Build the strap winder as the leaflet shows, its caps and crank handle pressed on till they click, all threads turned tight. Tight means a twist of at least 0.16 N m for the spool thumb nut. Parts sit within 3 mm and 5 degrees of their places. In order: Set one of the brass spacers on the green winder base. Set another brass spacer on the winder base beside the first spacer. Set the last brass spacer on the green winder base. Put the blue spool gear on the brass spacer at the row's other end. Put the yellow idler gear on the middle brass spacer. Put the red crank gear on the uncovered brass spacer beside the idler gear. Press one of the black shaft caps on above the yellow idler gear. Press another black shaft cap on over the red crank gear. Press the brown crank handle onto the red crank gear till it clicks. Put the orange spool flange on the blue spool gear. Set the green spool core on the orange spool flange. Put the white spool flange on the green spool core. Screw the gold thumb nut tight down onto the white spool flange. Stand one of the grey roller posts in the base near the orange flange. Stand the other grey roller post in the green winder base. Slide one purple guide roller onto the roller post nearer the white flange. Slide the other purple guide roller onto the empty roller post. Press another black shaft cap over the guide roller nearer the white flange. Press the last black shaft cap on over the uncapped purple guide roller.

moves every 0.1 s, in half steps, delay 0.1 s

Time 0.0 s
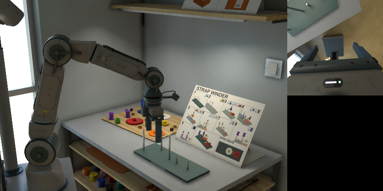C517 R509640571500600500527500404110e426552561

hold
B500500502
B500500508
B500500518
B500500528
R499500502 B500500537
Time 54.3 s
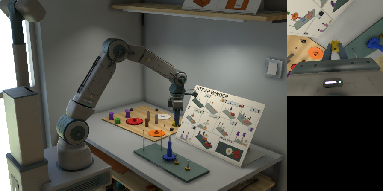C517 R541665662500600500492500400021e470566631

R507502391498568499500
R504502383500558500500
R500504373500550500500
R491504369499550502500
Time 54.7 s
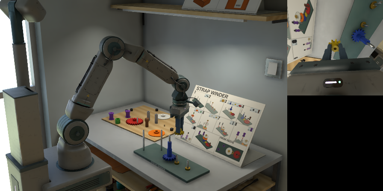C517 R542666638500600500447500415021e467563625

R482506374499552502500
R477518395500550500500
R478532422500542500500
R485540454498526499500
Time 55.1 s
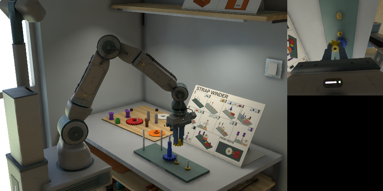C517 R537669614500600501420500440021e465560618

R493540482
R498526495
hold
R500502500
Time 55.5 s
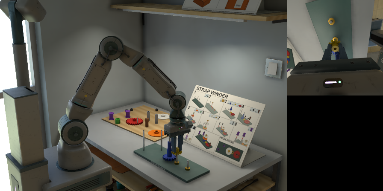C517 R536676610500600500416500446021e467561617

hold
R500500500
R502500496501500503500
R502502495
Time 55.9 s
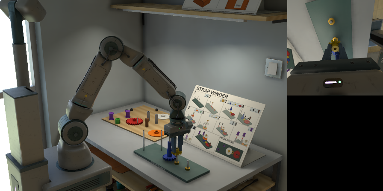C517 R536676610500600500416500446021e468561617

R502502496502500501500
hold
hold
hold
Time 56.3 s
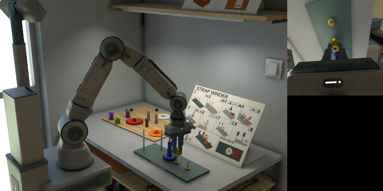C517 R536676609499600501416500446021e468562617

R500502500
R498504499
R498510499
R500518500
R500528500
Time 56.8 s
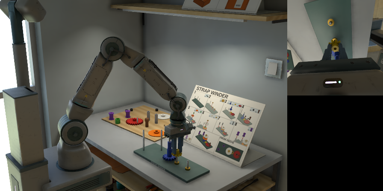C517 R536678609499600501416500446021e469562617

R500538500
R500538500
R500532500
R500518500
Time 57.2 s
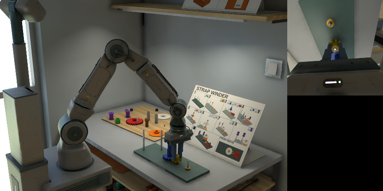C517 R536685609499600501416500446021e473565618

hold
hold
R500502500500500500510
hold
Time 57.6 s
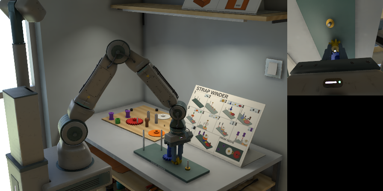C517 R536686609499600501416500446023e474565618

hold
hold
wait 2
R500480500
R499458502
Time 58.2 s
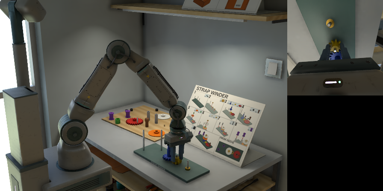C517 R536687609499600501416500446031e475565618

R504434511
R513428525500500500503
R534446561500496500500
R549474596500490500500
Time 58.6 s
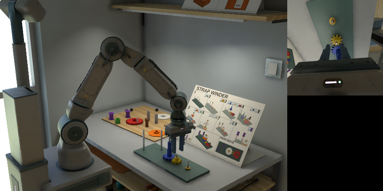C517 R537675611500600501416500446034e468562618

R550492619499488502500
R539498625500490500500
R518498626500490500500
R497500630500490500500
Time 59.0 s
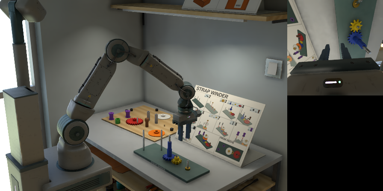C517 R547671634499600501420500440034e472566627

R476500627500490500500
R462500625501488498500
R451498620501484498500
R442500616500482500500
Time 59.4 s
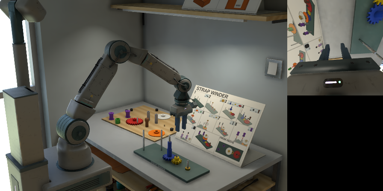C517 R544671661499600500425500434034e471569637

R434500613500480500500
R429500611500480500500
R423498608500482500500
R420498605502482501500
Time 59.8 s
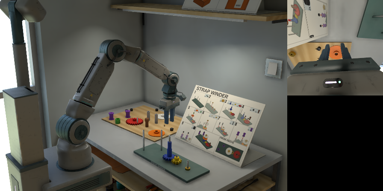C517 R531671685499600500435500424034e465569645

R418498601502482501500
R416500600500484500500
R414500600501484498500
R413500597501484498500
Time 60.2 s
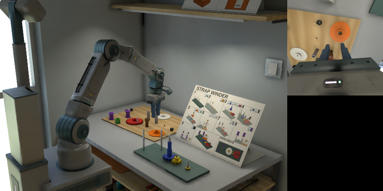C517 R514671707499600500445500417034e458571653

R415502593500480500500
R417510588500478500500
R427520579500484500500
R437526568
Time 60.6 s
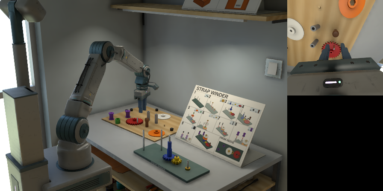C517 R498671725500600500455500411034e452574662

R458534545
R476536524
R491522509
hold
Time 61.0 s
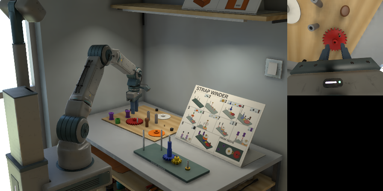C517 R486678738500600500459500409034e449579669

R500500500
R501500498
hold
hold
R503520499
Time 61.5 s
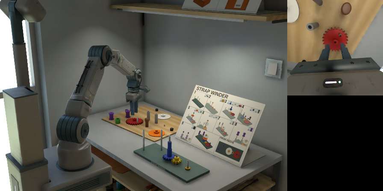C517 R486679738500600500459500409034e449580669

R503542499
R503552497
R502546496
R501528498
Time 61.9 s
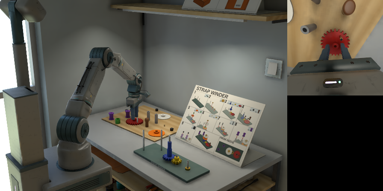C517 R487688738500600500459500409034e450582671

hold
hold
R501498498500500500495
hold
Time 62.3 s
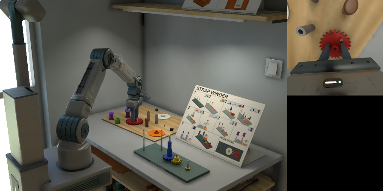C517 R487690738500600500459500409032e450584672

R500500500500500500495
R500500500
R500500500500500500495
hold
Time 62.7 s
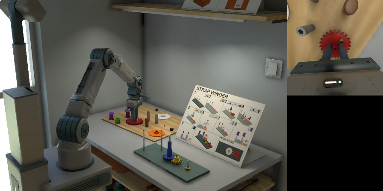C517 R487690738500600500459500409021e450584672

R500500500500500500495
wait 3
R501478498
R502452495
R513420482
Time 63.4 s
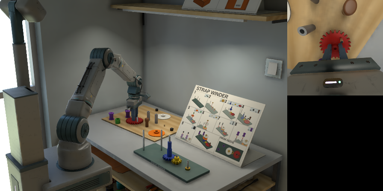C517 R487687738500600500459500409021e450583672

R527404464
R548412436
R563434412500498500500
R574462397499496502500
